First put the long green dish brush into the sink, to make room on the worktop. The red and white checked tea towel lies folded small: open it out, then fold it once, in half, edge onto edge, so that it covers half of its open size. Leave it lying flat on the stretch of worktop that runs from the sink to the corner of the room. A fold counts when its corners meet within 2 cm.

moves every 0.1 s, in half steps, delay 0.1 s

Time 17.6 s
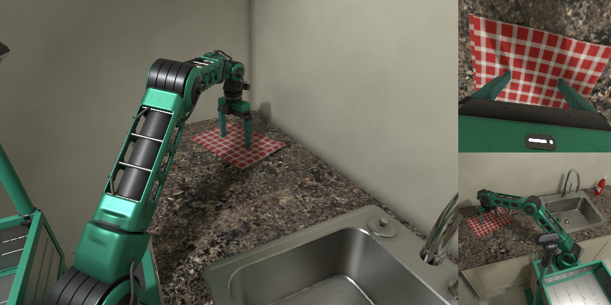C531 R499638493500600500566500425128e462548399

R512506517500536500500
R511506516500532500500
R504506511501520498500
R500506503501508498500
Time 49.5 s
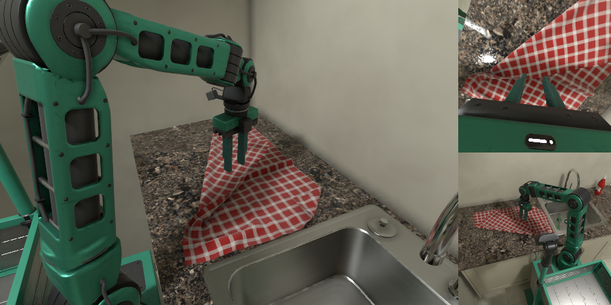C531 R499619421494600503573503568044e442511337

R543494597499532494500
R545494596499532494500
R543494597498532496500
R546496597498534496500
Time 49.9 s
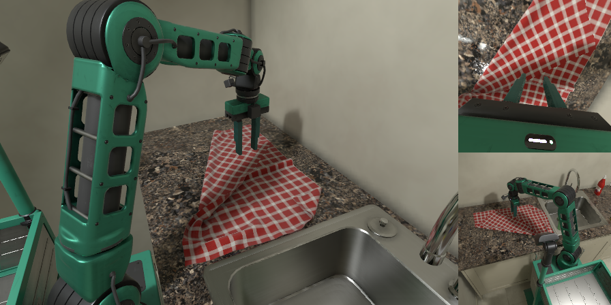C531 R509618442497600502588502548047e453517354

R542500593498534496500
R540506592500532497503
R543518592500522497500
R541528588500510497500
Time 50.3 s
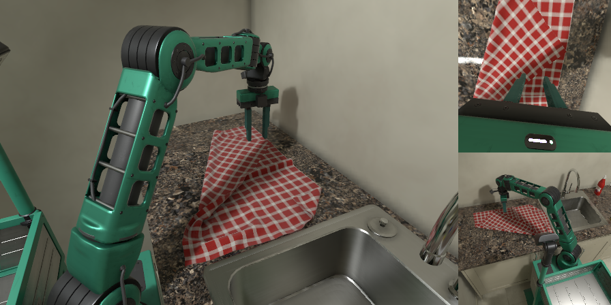C531 R519619463499600500597501525047e463528373

R537542582
R535548573
R518532545
R503508512
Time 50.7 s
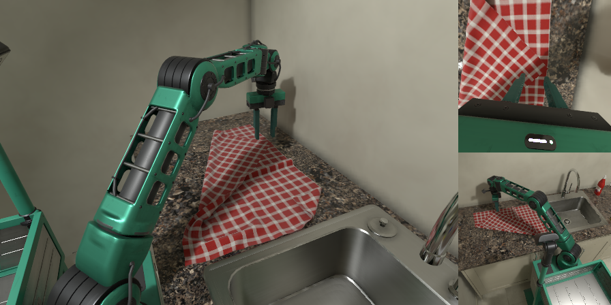C531 R528629480499600499597501523050e471545391

hold
hold
hold
hold
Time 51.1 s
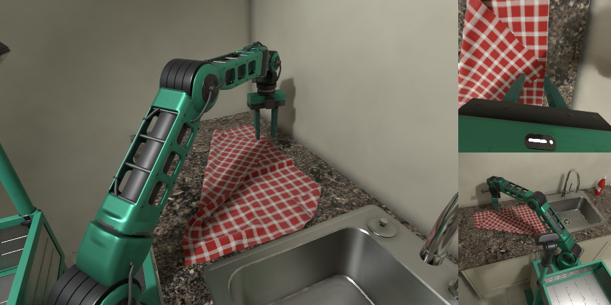C531 R528629481500600500597500523050e472547393

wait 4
R495498496
hold
hold
hold
R503516510501496498500
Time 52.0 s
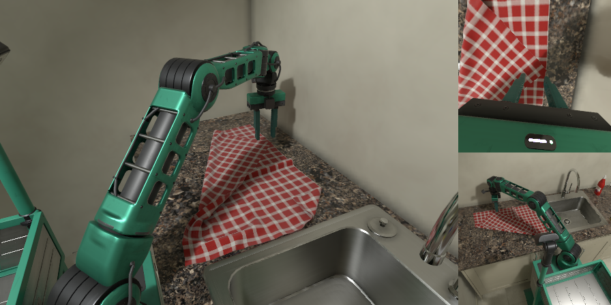C531 R528629481500600500597500523050e472546392

R507532521502494497500
R508536522500494497500
R506528515501494498500
R502526507501496498500
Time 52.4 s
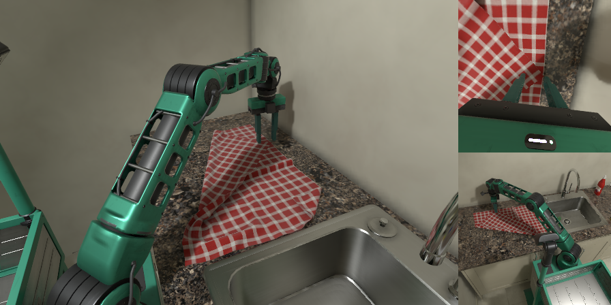C531 R530635485501600500596499527050e473550395

R500516500501498498484
R494510501
R495502496500500500466
R491502495
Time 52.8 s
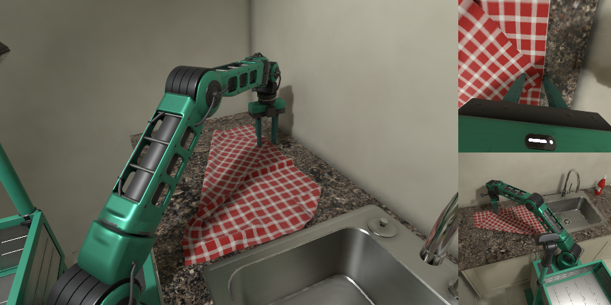C531 R530638485502600501596498528036e473551396

R486502495501502498490
R481502492501500498492
R478502493500500500495
R479502494
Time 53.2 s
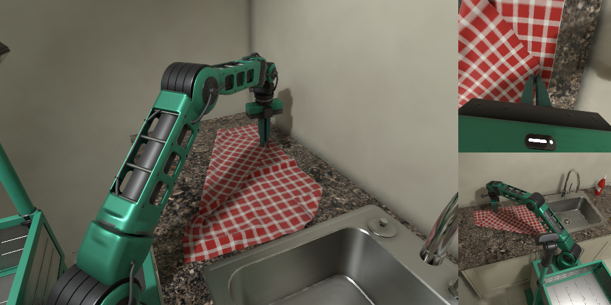C531 R527639484502600501596498528003e471549395

R482502494
R486502495
R490502497
hold
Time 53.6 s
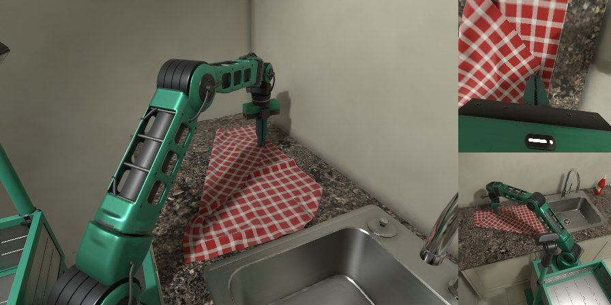C531 R524639484502600501596498528003e470547394

hold
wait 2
R473466499498506499500
R447432499500512497500
R430420499500514497500
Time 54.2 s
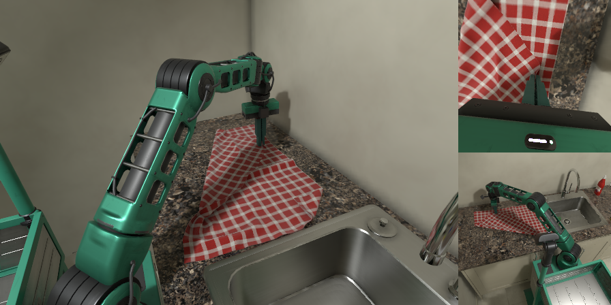C531 R522636484502600500597498526003e468546394

R426432498500514497500
R413444501500514497500
R405452502501514498500
R402466502500514500500
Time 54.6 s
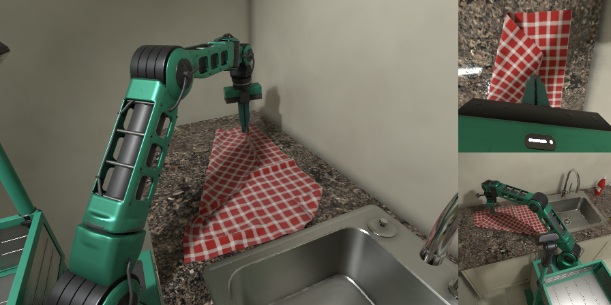C531 R506621484504600501599496515003e457538390

R402472505498514499500
R400482508498514499500
R397488509500514497500
R401496509500514497500
